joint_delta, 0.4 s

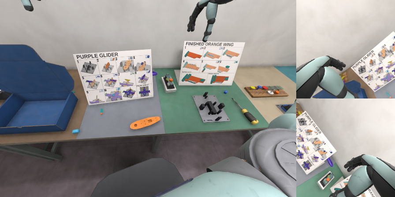R joints 87 95 -39 116 130 -111 82, 429 -308 1243, 1 0 -100, 100 0 1, 67, tips 13 -1 105, 18 79 106, 3 78 105. L joints 135 58 -84 88 132 -106 93, 495 99 1320, 0 0 -100, -100 0 0, 81, tips 13 10 103, 18 -89 104, 3 -90 105. Torso joints 258. Base. Head -19 46. Camera 124 -28 1378, 57 -23 -79, -33 -94 4

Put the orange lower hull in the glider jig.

R494427450629410527662487t500514500i500492500m500496500 L501500500501501500501500 B500500500
